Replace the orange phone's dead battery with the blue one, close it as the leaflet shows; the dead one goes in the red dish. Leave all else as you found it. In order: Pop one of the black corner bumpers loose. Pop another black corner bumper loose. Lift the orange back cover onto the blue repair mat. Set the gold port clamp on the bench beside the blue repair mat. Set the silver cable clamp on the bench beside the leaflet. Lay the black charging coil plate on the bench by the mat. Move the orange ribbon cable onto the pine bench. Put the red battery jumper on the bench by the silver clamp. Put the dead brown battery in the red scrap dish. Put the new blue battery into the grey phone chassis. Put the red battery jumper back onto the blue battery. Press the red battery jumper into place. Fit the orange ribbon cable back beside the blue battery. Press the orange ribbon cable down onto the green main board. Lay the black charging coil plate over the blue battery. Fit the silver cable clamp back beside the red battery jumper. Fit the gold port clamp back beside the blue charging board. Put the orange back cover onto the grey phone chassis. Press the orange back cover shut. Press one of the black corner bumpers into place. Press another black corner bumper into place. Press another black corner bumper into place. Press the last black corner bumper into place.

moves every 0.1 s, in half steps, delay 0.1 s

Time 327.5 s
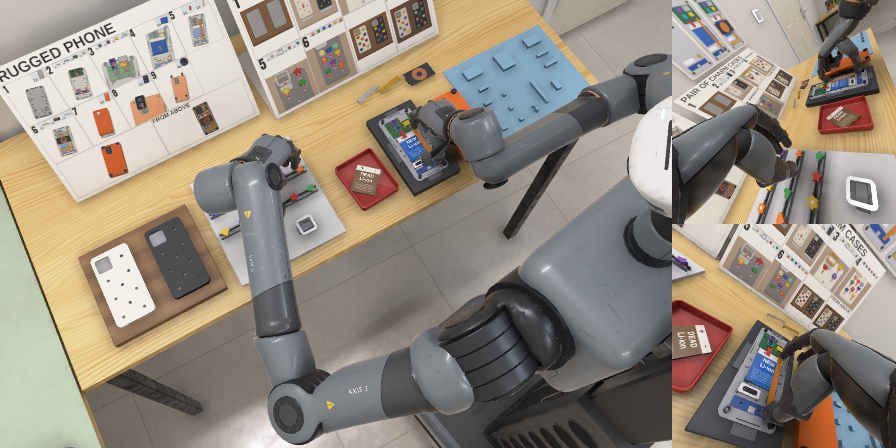C568 R541775405499600502461497592049t517502623i528591625m506544575r487540566e637736411 L473759380513598515463519409021t517472623i525434625m506435625r486434621e487734271

R498502501
Rt499502501
Rt500508501i499495500m500500499r500500499
Rt501514500i499489500m500500497r500500497
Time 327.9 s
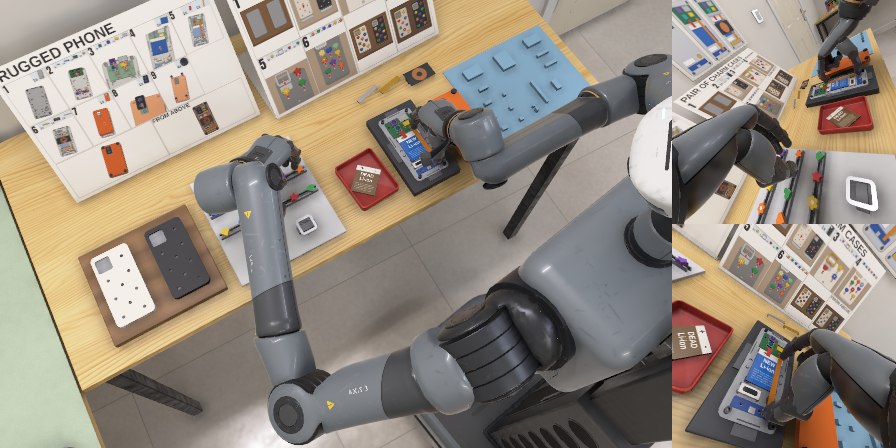C568 R541775405499600503461497592047t516503624i527590626m506544575r487540566e637736411 L473759380513598515463519409021t517472623i525434625m506435625r486434621e487734271

Rt502520499i499482499
Rt501516499i499488500m500500497r500500497
Rt501510498i500498500m500500497r500500497
Rt501506497i501505500m500500497r500500497
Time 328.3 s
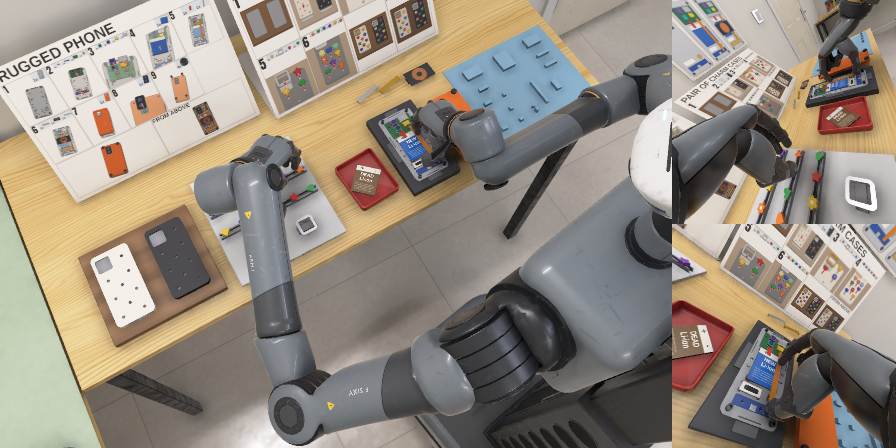C568 R541775404499600503461497592036t516508624i526577625m506544571r487540562e637736411 L474759380513598515463519409021t517472623i525434625m506435625r486434621e487734271

R499506506t501503498i501507500m500500497r500500497
R499510506497502499500t501502499i501509500m500500497r500501498
R497512507t501501499i501509500
R497516507t501500499i501510500m500501500r500501501
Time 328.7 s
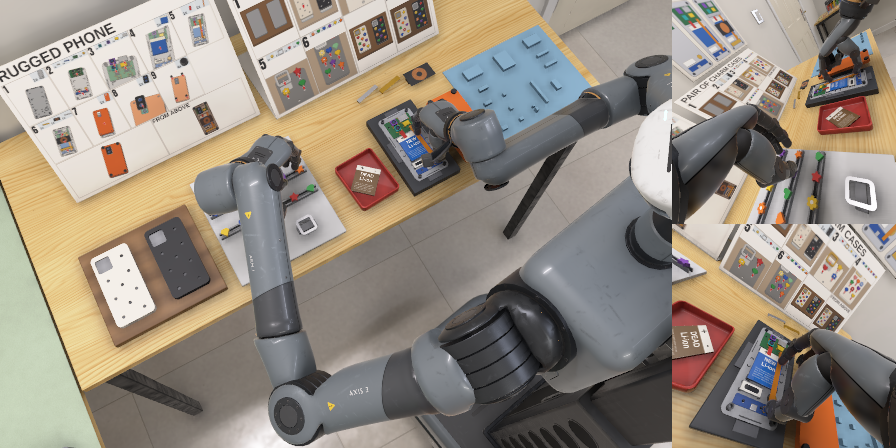C568 R541775404498600502462497592038t516507622i526578625m506544567r487541559e637736411 L474759380513598515463519409021t517472623i525434625m506435625r486434621e487734271

R497518507498498497500t501500499i501511500m500500502r500500502
R497520507t501500500m500500503r500500503
Rm500499503r500500503
Ri501512501m500500503
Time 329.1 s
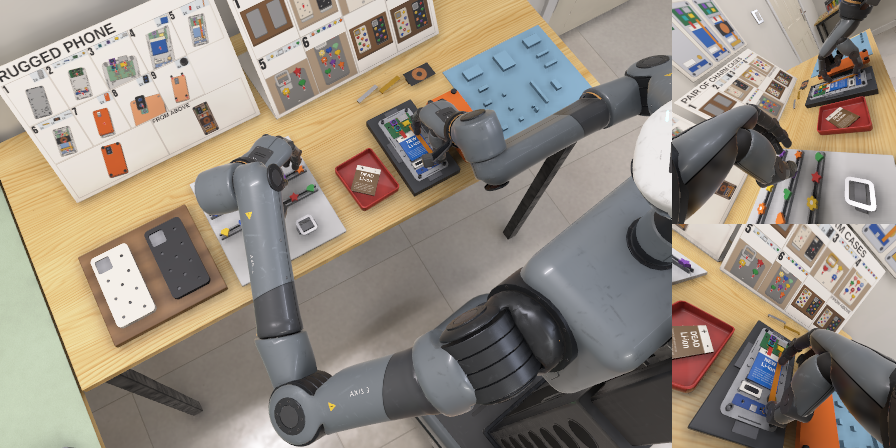C568 R541775404498600503461497592039t517506622i526578625m506544570r487541562e638736411 L474759380513598515463519409021t517472623i525434625m506435625r486434621e487734271

Rt501500500r500500502
R499520506
Rm500500501
R499520506495500496500i501513500m500500501r500499501
hold
Rm500500501
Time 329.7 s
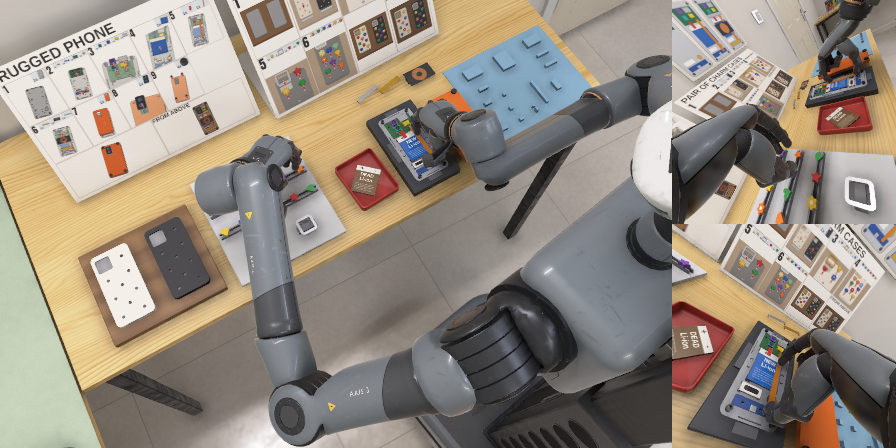C568 R541775404497600503461497592039t517505622i526577625m506544572r487540565e638736411 L474759380513598515463519409021t517472623i525434625m506435625r486434621e487734271

R499516506t500501498
R499512506
R497506507497502495500
R499502506t500500501
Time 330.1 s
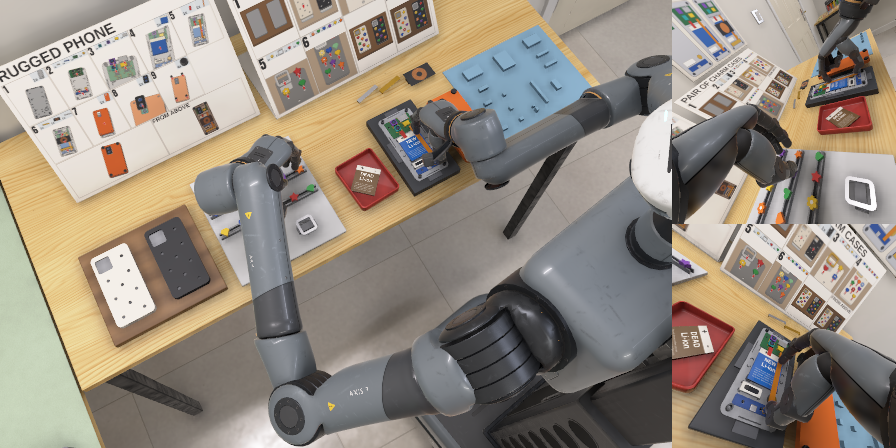C568 R541775405498600502461498592041t517506620i527584625m506544573r487540565e637736411 L474759380513598515463519409021t517472623i525434625m506435625r486434621e487734271

R499498503t500496504i501508500m500500502r500500502
R501496502e498492504
R500492500e499492506
R500490500i500499500
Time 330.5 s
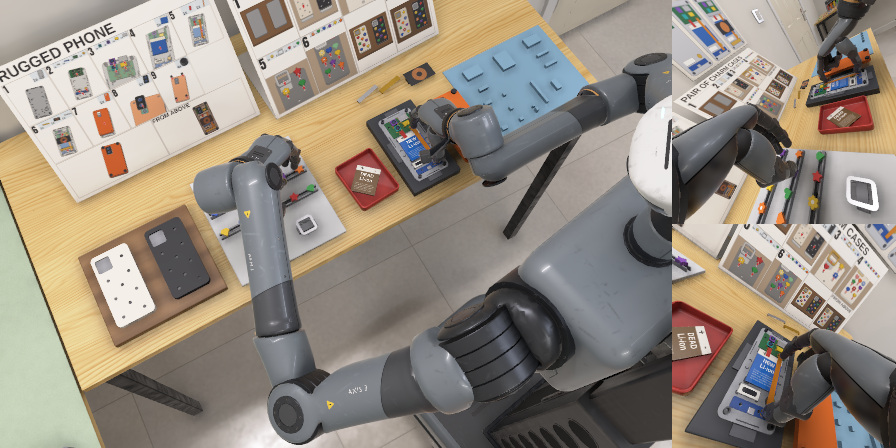C568 R541774405499600501461499592049t517502624i528592625m506544575r487540567e637735412 L473759380513598515463519409021t517472623i525434625m506435625r486434621e487734271

R500492500i500499500
hold
hold
R500504500501498502500
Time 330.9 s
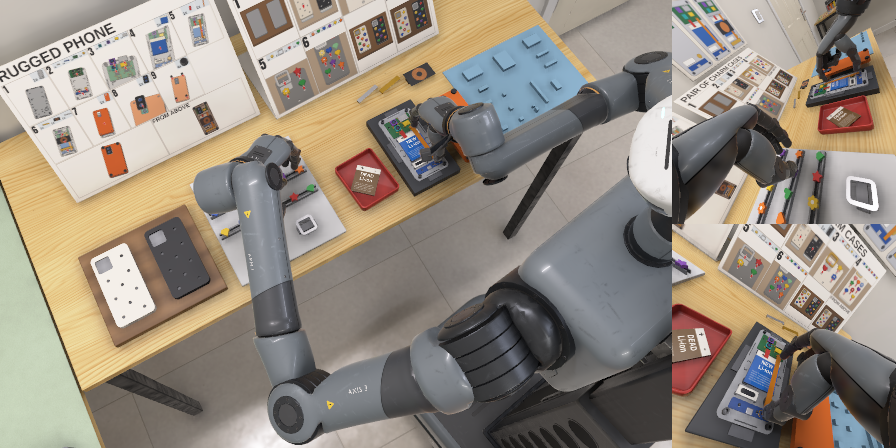C568 R541773405500600501461499592049t517502624i528591625m506544575r487540567e637735412 L473759380513598515463519409021t517472623i525434625m506435625r486434621e487734271

R499508498
R500510500501496502500
R498508501501496502500
R499506498501500502500
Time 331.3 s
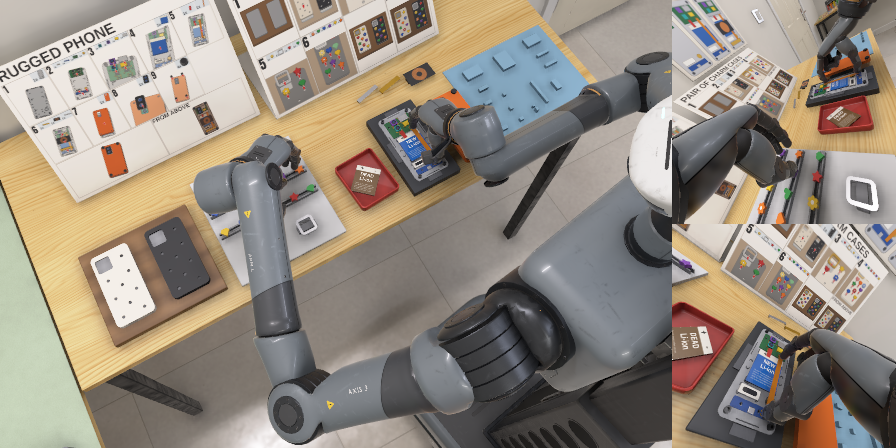C568 R541775405498600502459498591049t517502624i528591625m506544575r487540567e638735412 L473759380513598515463519409021t517472623i525434625m506435625r486434621e487734271

R498504497500504500500
R498502501
R501502504
R504502502
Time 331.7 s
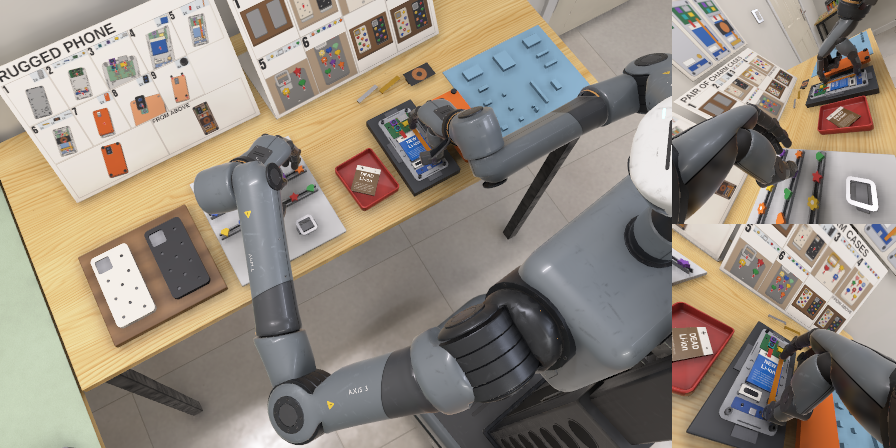C568 R540775405498600502461498592049t517501624i528591625m506544575r487540567e637736411 L473759380513598515463519409021t517472623i525434625m506435625r486434621e487734271

R504502499
R503502498t500501500
R502502496
R499502498i500499500
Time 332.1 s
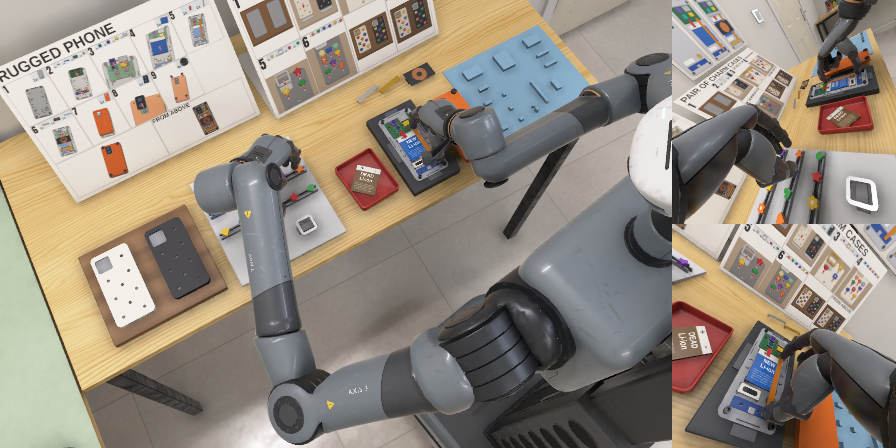C568 R541775405498600502461498592048t517502624i528591625m506544575r487540567e638736411 L473759380513598515463519409021t517472623i525434625m506435625r486434621e487734271

R498502501t499500500
hold
R498502501
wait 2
R500506500
R500510500
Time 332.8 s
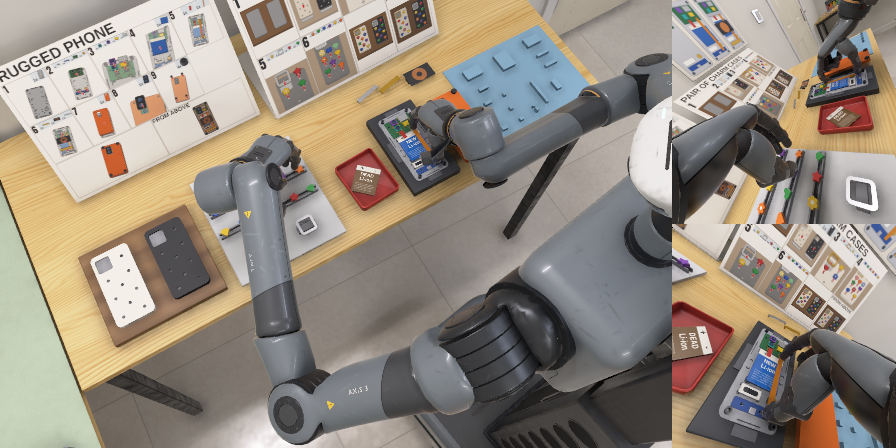C568 R541775405498600502461498592048t516502624i527590625m506544575r487540567e637736411 L473759380513598515463519409021t517472623i525434625m506435625r486434621e487734271

R500512500499500498500
R500514500
R500516500
R500520500496498498500t501500500
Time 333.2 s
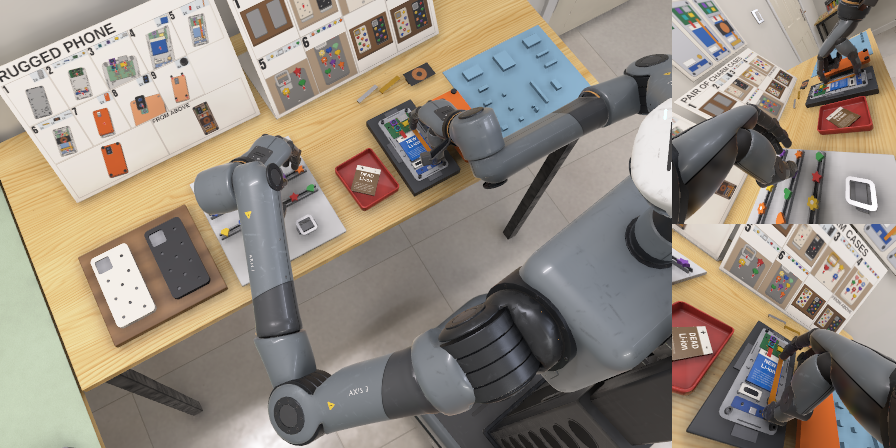C568 R541775405498600502461497592049t516502623i527590625m506544575r487540567e637736411 L474759380513598515463519409021t517472623i525434625m506435625r486434621e487734271

Ri500501500
hold
hold
R500514500498500497500
R501510502
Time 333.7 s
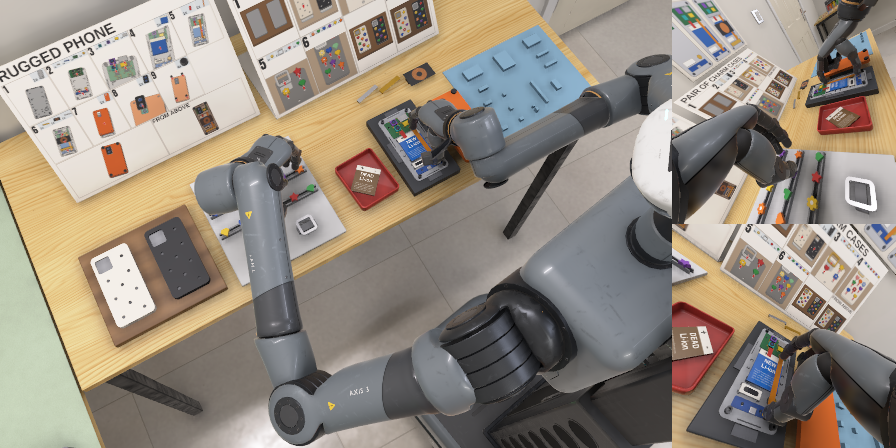C568 R541775405498600502460498592049t516502623i528590625m506544575r487540567e638736411 L474759380513598515463519409021t517472623i525434625m506435625r486434621e487734271

R499506503
R501500502i500500501
R500498500
R498496501
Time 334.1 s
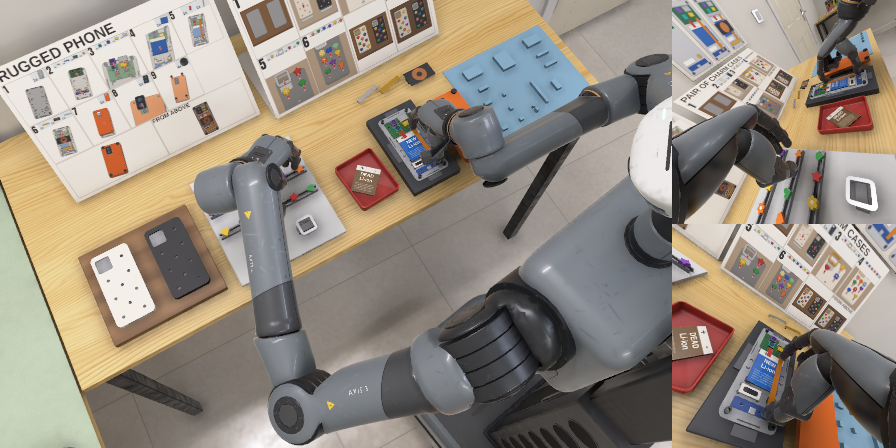C568 R541775405499600501460499592049t517502623i528590625m506544575r487540567e638736411 L473759380513598515463519409021t517472623i525434625m506435625r486434621e487734271

R498492501
R500490500
R500492500i500500499
hold
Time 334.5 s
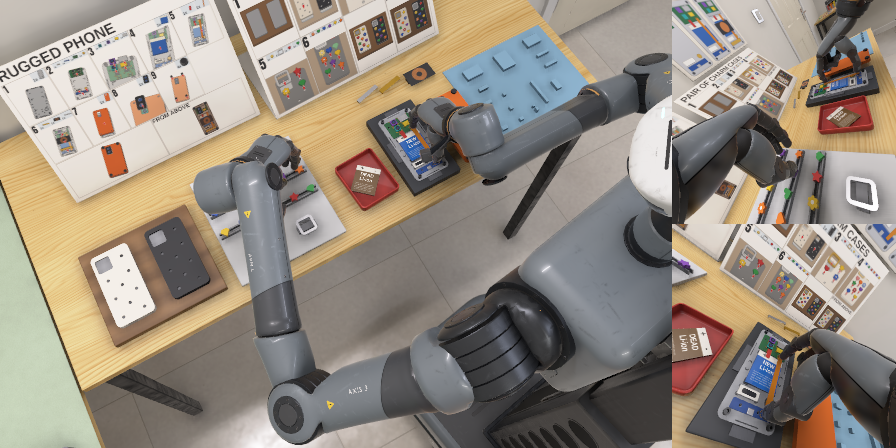C568 R541773405499600501460499592049t517502623i528590626m506544575r487540567e637736411 L473759380513598515463519409021t517472623i525434625m506435625r486434621e487734271

hold
hold
R502504499
R501506497
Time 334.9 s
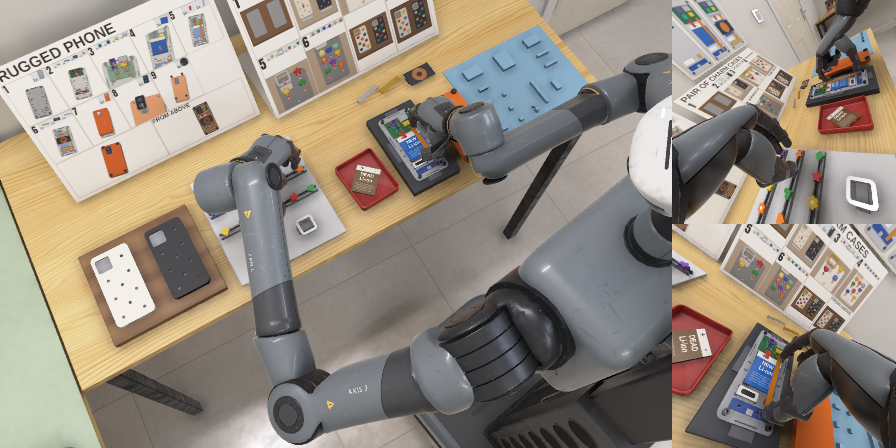C568 R541773405499600501460499592049t517502623i528590625m506544575r487540567e637736411 L473759380513598515463519409021t517472623i525434625m506435625r486434621e487734271

hold
hold
R500506500503500501500
R500510500504502499500
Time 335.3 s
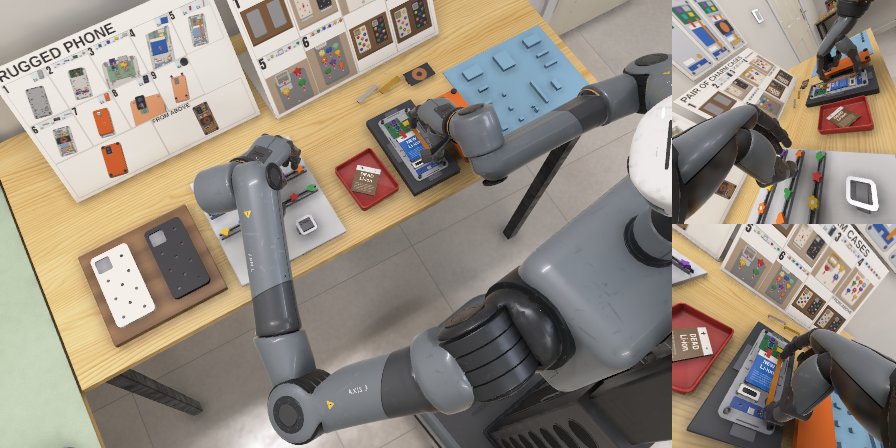C568 R541774405499600501460498592049t517502623i528590625m506544575r487540567e637736411 L473759380513598515463519409021t517472623i525434625m506435625r486434621e487734271

hold
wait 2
R502502499
R502504499
R500506500500502500500
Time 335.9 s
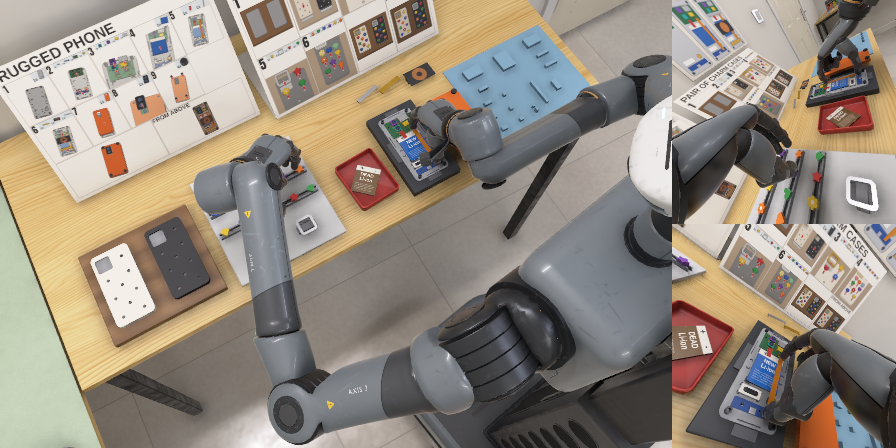C568 R541775405499600502461497592049t517502623i528591625m506544575r487540567e637736411 L473759380513598515463519409021t517472623i525434625m506435625r486434621e487734271

R501510502
R501512502
R501514502499500498500i500500501
R501518502
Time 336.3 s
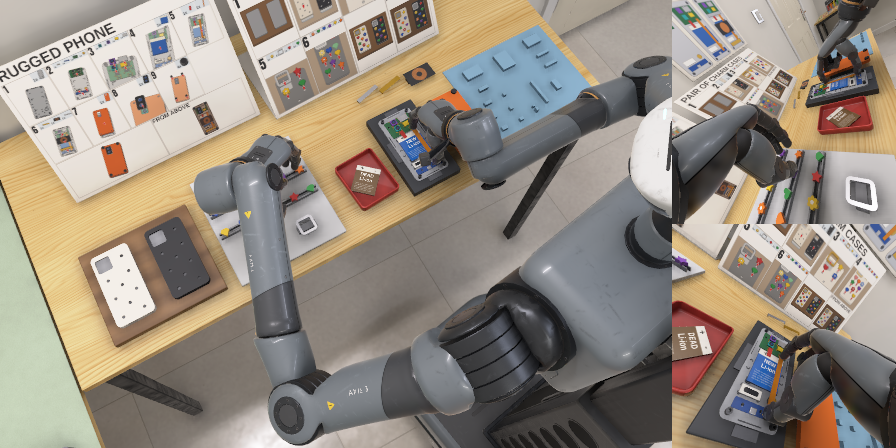C568 R541775405499600502462498592049t517502623i528590625m506544575r487540567e637737411 L474759380513598515463519409021t517472623i525434625m506435625r486434621e487734271

R501520502499498498500
hold
Rt500501501
Rt500501501
hold
R502520499i500501499
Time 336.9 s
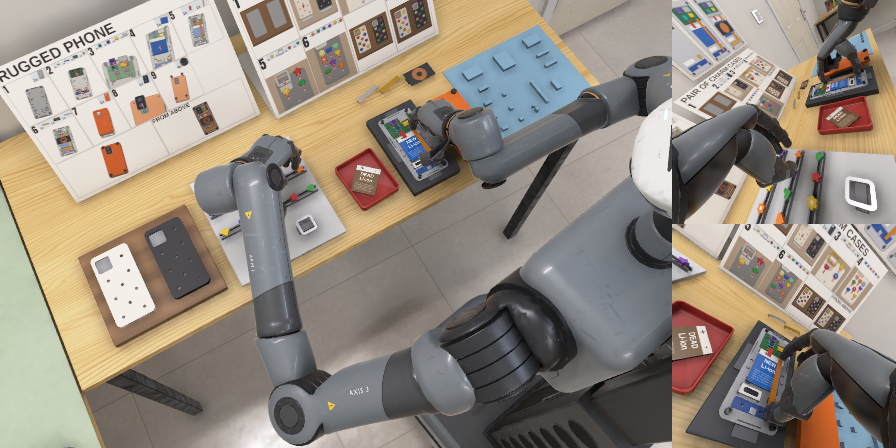C568 R541775405499600502461498592049t516502624i527590626m506544575r487540567e637736411 L474759380513598515463519409021t517472623i525434625m506435625r486434621e487734271

R502520499499500498500
Rt501501500
R503514501
R503510501501500497500t501501500
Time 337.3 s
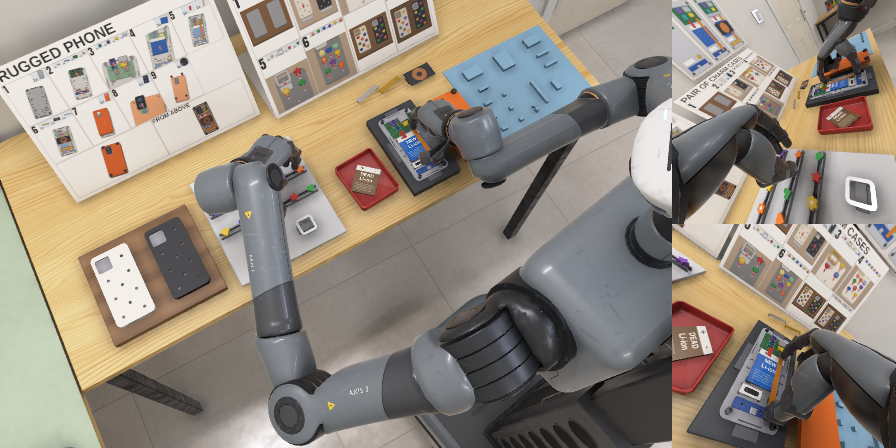C568 R541775405499600501461499592049t516502624i528591625m506544575r487540567e637737410 L474759380513598515463519409021t517472623i525434625m506435625r486434621e487734271

R501504502
R500500500
R500496500
R500494500
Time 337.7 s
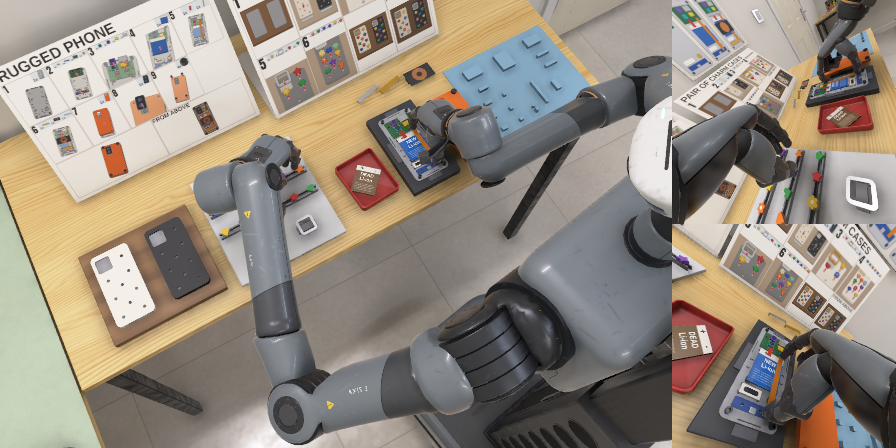C568 R541775405500600501461499592049t517502624i528591625m506544575r487540567e637737411 L473759380513598515463519409021t517472623i525434625m506435625r486434621e487734271

R500492500
R500490500
Rt500499500
hold
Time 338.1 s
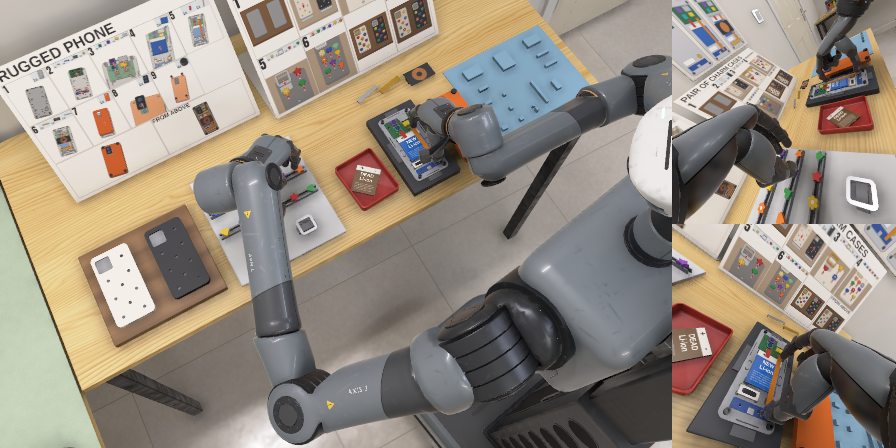C568 R541773405500600501461499592048t517503624i528591625m506544575r487540567e636736411 L473759380513598515463519409021t517472623i525434625m506435625r486434621e487734271

hold
R501504502501500502500
R501506502
R502508499501498502500
R501510497
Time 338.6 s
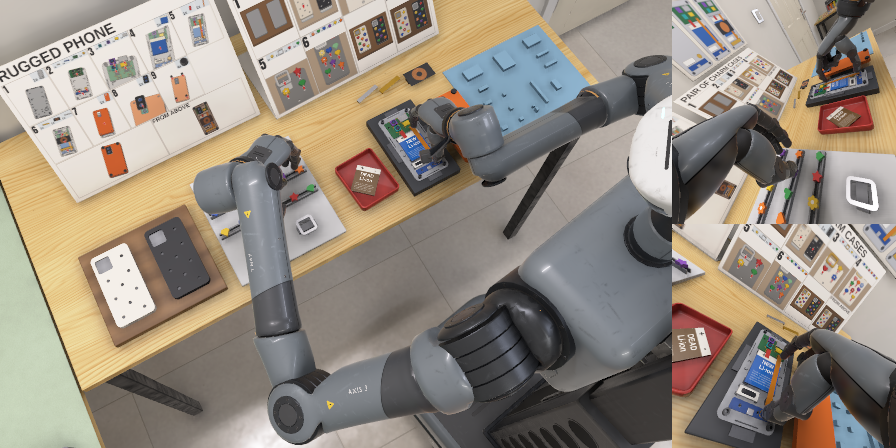C568 R541774405499600502461498592049t517502624i528591625m506544575r487540567e637736411 L473759380513598515463519409021t517472623i525434625m506435625r486434621e487734271

R499506498
R496502498500502500500
R497502502
R499502506
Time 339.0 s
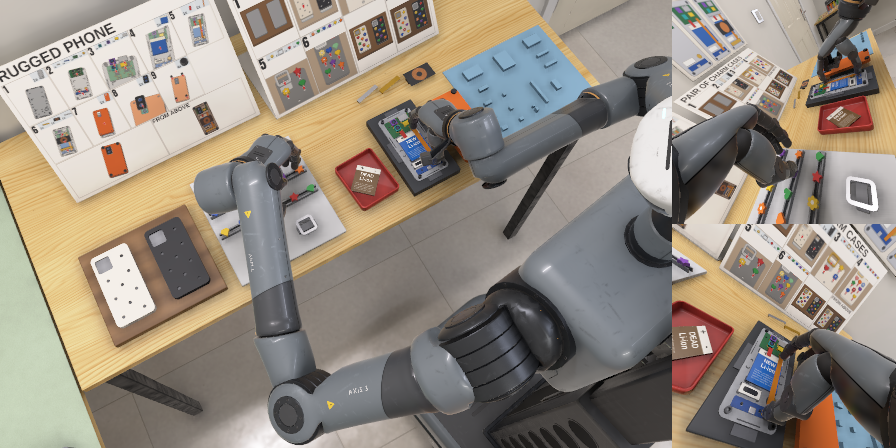C568 R541775405499600502461498592049t517502624i528591625m506544575r487540567e637737410 L474759380513598515463519409021t517472623i525434625m506435625r486434621e487734271

R505500504
R507500500t500501500
R505502497t500502500
R499502496
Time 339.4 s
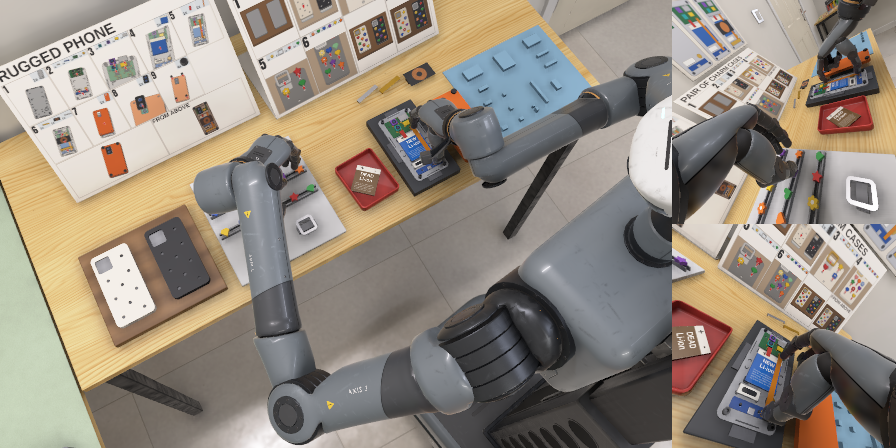C568 R541775405499600502461498592049t517502624i528591625m506544575r487540567e638737410 L473759380513598515463519409021t517472623i525434625m506435625r486434621e487734271

Rt499501500
R497500502
Ri500499501
hold
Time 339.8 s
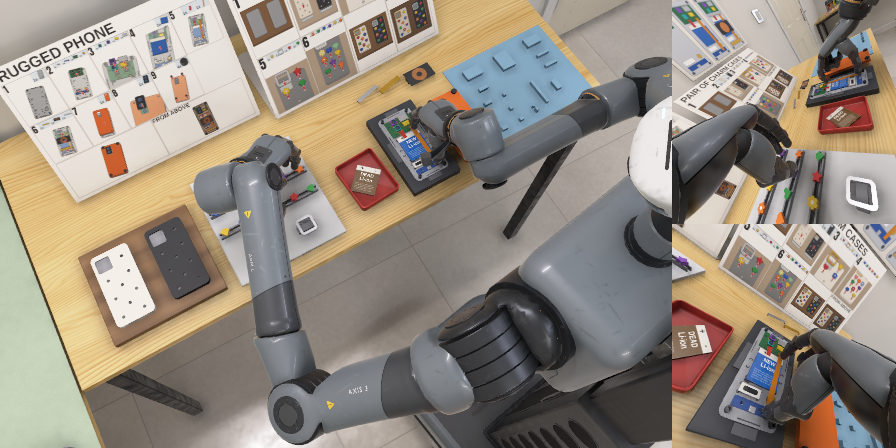C568 R541775405499600502461498592048t516502624i528591625m506544575r487540567e637737410 L473759380513598515463519409021t517472623i525434625m506435625r486434621e487734271

hold
hold
R500506500
R500510500500498500500t501500500
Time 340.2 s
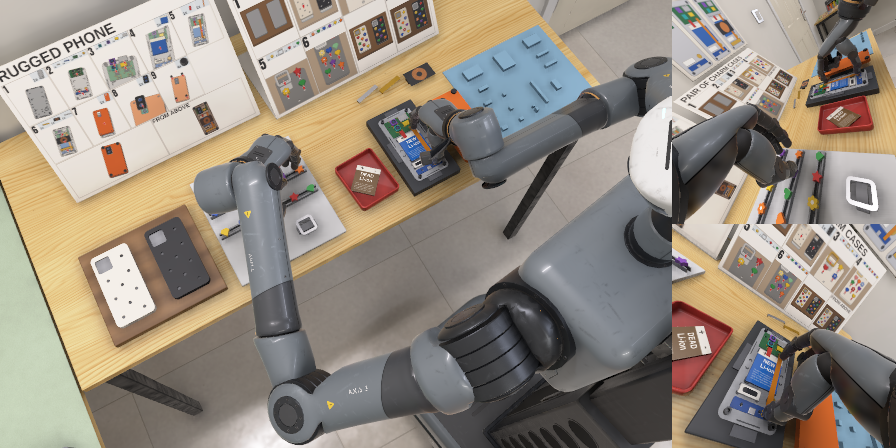C568 R541775405499600502461497592048t516502624i527590626m506544575r487540567e637737410 L473759380513598515463519409021t517472623i525434625m506435625r486434621e487734271

R500512500499498498500i500500499e502496503
R500514500
R500516500496498498500
R500518500
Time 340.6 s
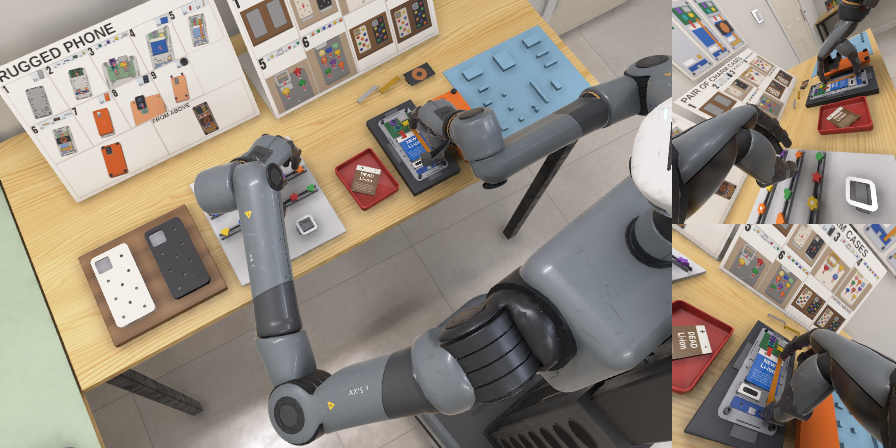C568 R541776405498600502460498592049t517502623i528590624m506544575r487540567e638736411 L474759380513598515463519409021t517472623i525434625m506435625r486434621e487734271

hold
hold
Ri500500501
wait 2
R500512500
R500508500498500497500
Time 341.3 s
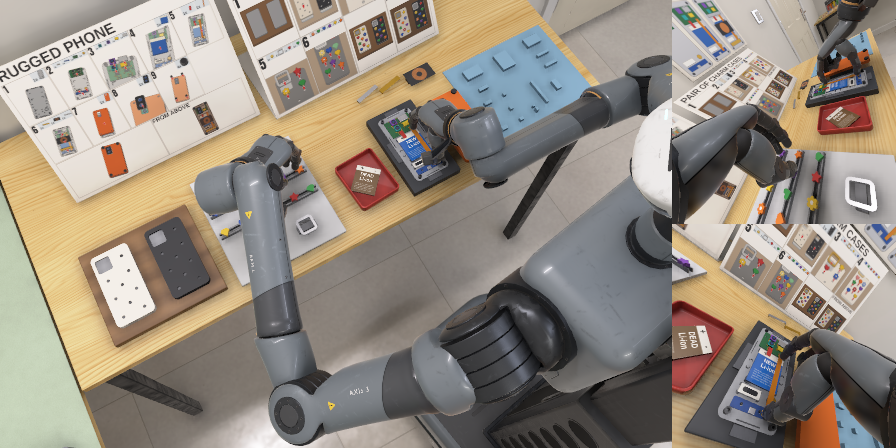C568 R541775405498600502460498592049t517502623i528590625m506544575r487540567e638736411 L474759380513598515463519409021t517472623i525434625m506435625r486434621e487734271

R500504500t500501500
R500500500
R500498500
R500494500
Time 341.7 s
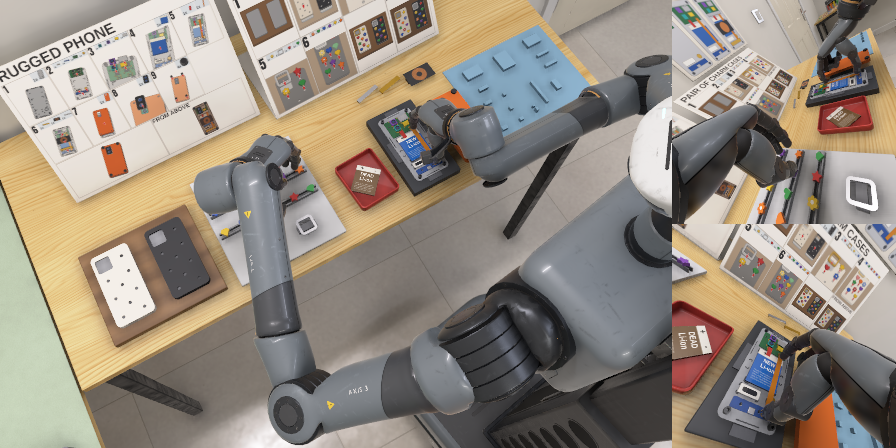C568 R541775405499600501460498592048t517503623i528590625m506544575r487540567e638736411 L473759380513598515463519409021t517472623i525434625m506435625r486434621e487734271

R500492500
R500490500t500499500
hold
hold
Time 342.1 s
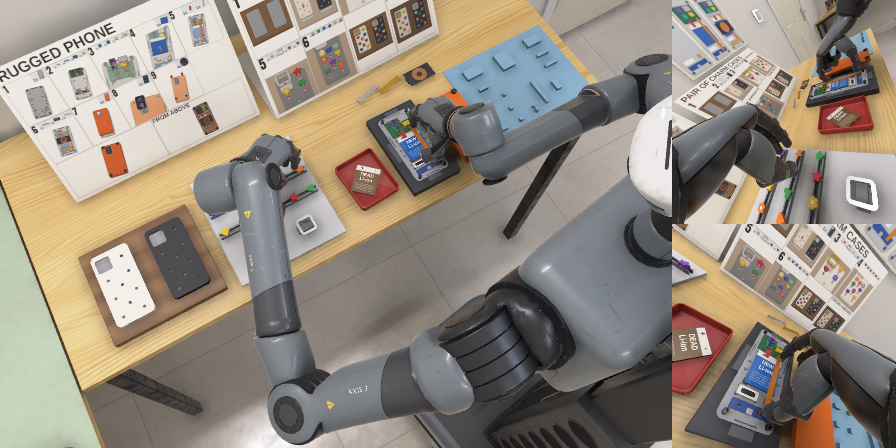C568 R541773405499600501460499592048t517502623i528590625m506544575r487540567e637736411 L473759380513598515463519409021t517472623i525434625m506435625r486434621e487734271

hold
R495500503501486502500t500504497i500496495
R493500507503470501500t500510489i499490487
R492502510503466501500t500512485i499489485
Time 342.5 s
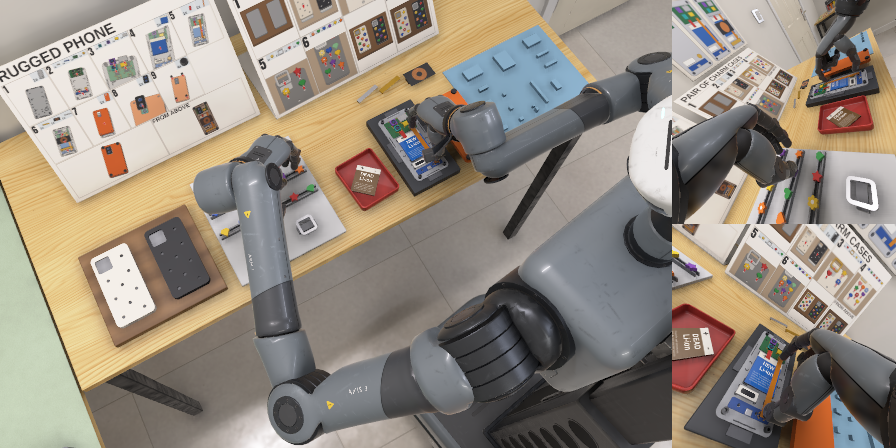C568 R540773406499600501453498588044t517505622i527586622m506544575r487540567e638735411 L473759380513598515463519409021t517472623i525434625m506435625r486434621e487734271

R492502510501466502500t500510487i499490489e525470517
R492500510501464502500t500509494i499490496
R489500509501464502500t500510498i499490499
R489500509501464502500t500508500i500498500
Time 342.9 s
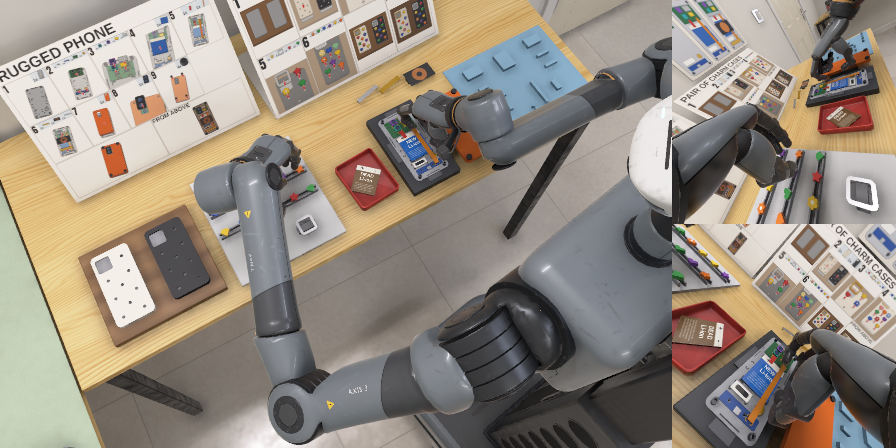C568 R538774408498600503431497573022t517519608i526572609m506544575r487540567e643729415 L473759380513598515463519409021t517472623i525434625m506435625r486434621e487734271

R492500510501464504500t501505499i500495498m500500499r500500499
R492502510501466504500t500496500i500497500m500500499r500501500
R492502510501466502500t500499500i500495500m500499500r500501500
R489500509501464502500t500501500m500500501r500500501
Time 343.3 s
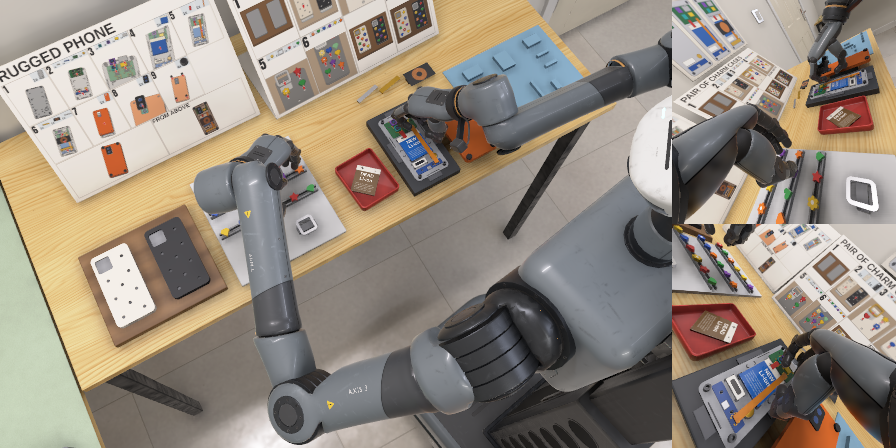C568 R536774410495600503415495552016t518523607i526566609m506544574r487541566e648724417 L474759380513598515463519409021t517472623i525434625m506435625r486434621e487734271

R489502509499464503500t500504500
R492502510499466503500t500504500
R491500508499466503500t500509497i499491496m500500498r500500498e500464514
R492502510499464503500t500501500i500500501m500500499r500500499
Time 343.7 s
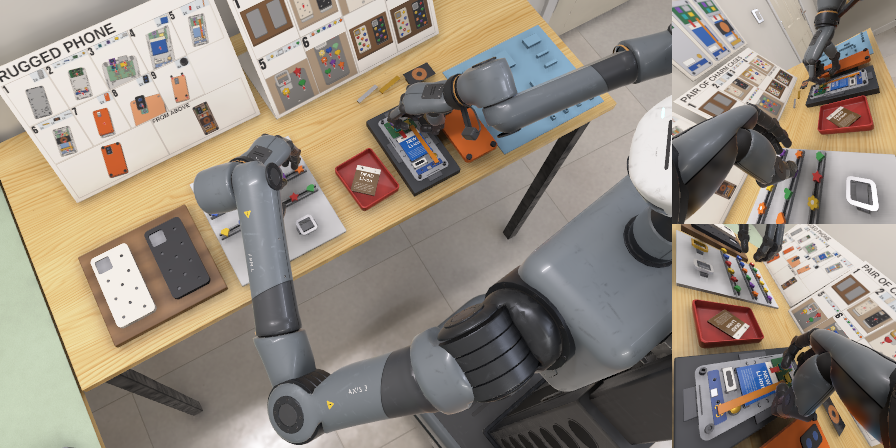C568 R534774412493600501403493524008t518529607i525562608m506544575r487540567e649716420 L474759380513598515463519409021t517472623i525434625m506435625r486434621e487734271

R490500511499464503500t500503499i500498499
R491500508499466503500t500497501i501505502m500500501r500500501
R491500508499466503500
R490502511501464502500
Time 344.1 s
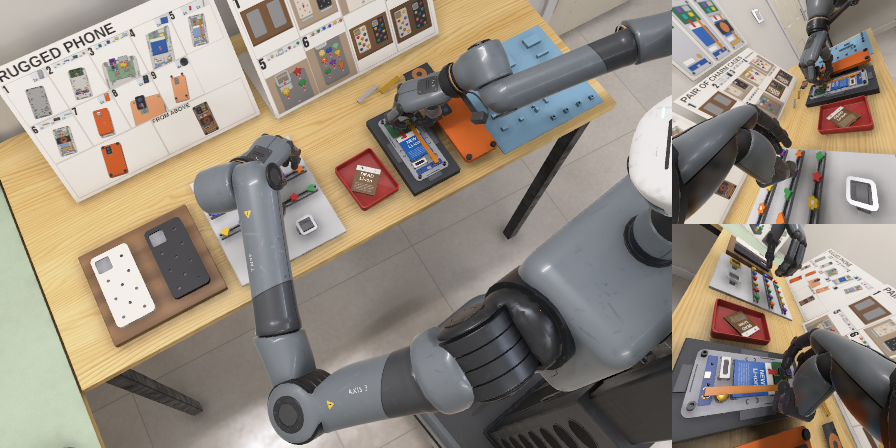C568 R531775414491600499400491497009t518529607i525564609m506544575r487540567e647708423 L473759380513598515463519409021t517472623i525434625m506435625r486434621e487734271

R489502509501464502500
R491500508499466503500
R492500510498466501500
R492502510498466501500
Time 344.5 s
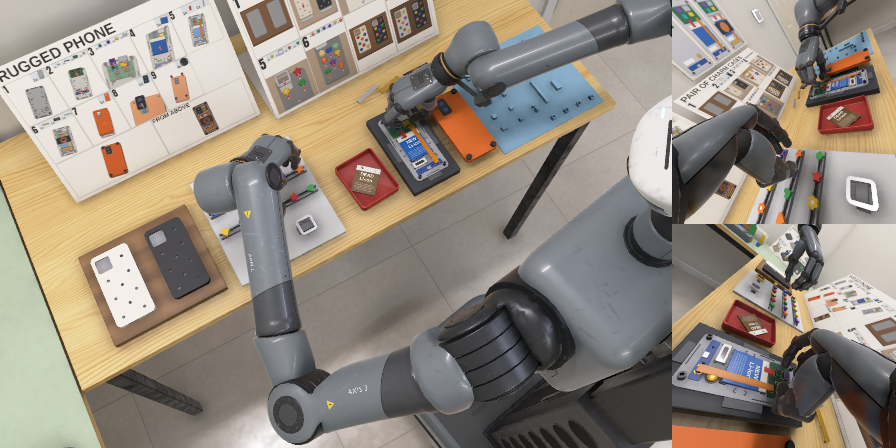C568 R529775417490599497405489471010t518528607i526565609m506544575r487540567e641701426 L473759380513598515463519409021t517472623i525434625m506435625r486434621e487734271

R490502507498468501500
R492506503498476501500
R497512502498486501500e486508500
R500510500500494500500
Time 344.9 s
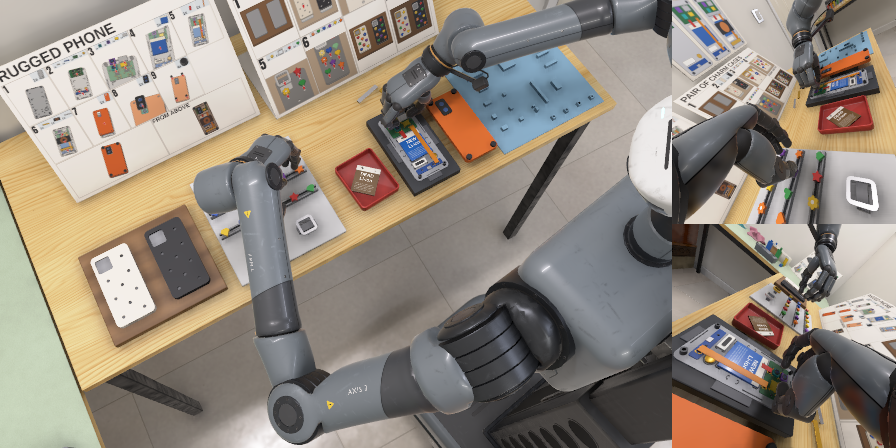C568 R528777417489599494412488454010t518528607i526565609m506544575r487540567e637702426 L473759380513598515463519409021t517472623i525434625m506435625r486434621e487734271

hold
R502500499500500500500
hold
hold
R500504500
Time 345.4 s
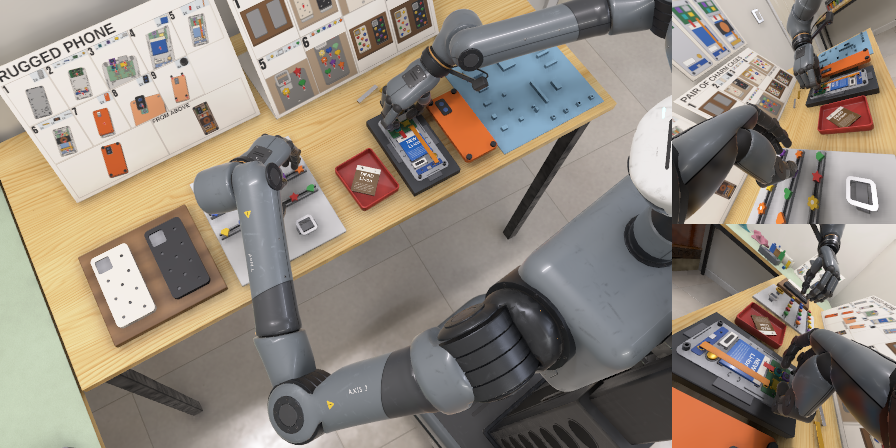C568 R528777417489599494412488454010t518528607i526565609m506544575r487540567e636702426 L473759380513598515463519409021t517472623i525434625m506435625r486434621e487734271

R500508500
R498510501500498500500
R498508501
R500506500
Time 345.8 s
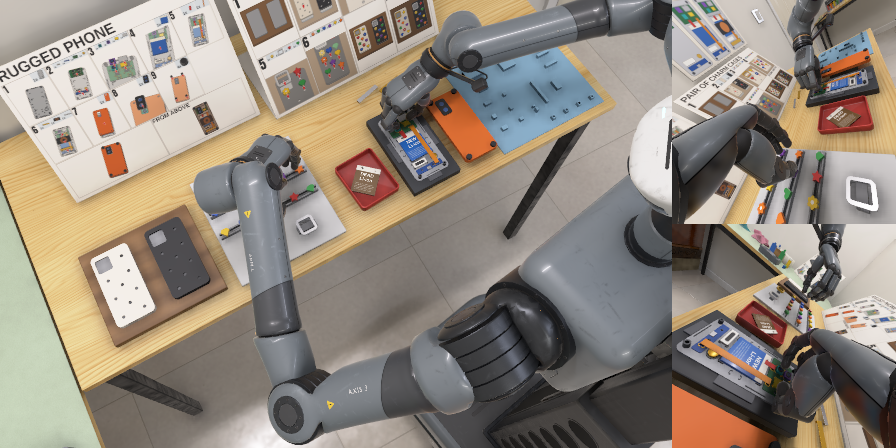C568 R528779418490599494412488453010t518528607i526565609m506544575r487540567e636703426 L473759380513598515463519409021t517472623i525434625m506435625r486434621e487734271

R499508498
R499510498
R500514500t499500501
R500516500
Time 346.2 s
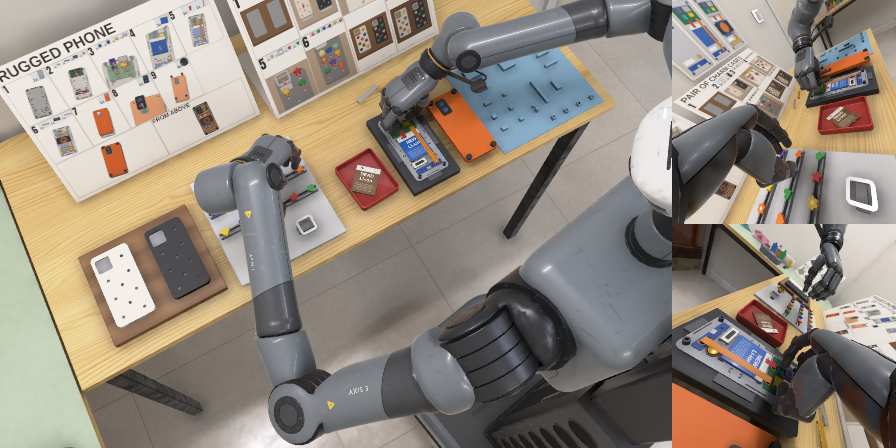C568 R527779418489599494413488453010t518528606i526564609m506544575r487540567e635704426 L474759380513598515463519409021t517472623i525434625m506435625r486434621e487734271

R502520499t499500502
R502522499
R500524500
Rt499500503
